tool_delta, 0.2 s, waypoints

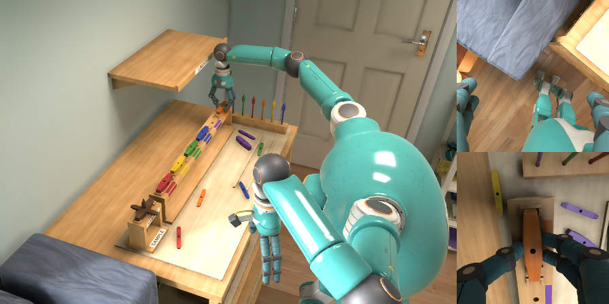R 13 919 1603, 2 100 0, 94 -2 -34, 17, tips 0 -17 145, 12 16 146, -12 17 147. L 110 771 683, 0 100 0, -23 0 97, 126, tips 0 75 145, 12 -74 147, -12 -74 147. Base. Camera 1063, 3 59 81, 100 -4 0

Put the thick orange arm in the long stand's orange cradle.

R500500501500500501485t500512496i500490497m500490497 L500500500 B500500500
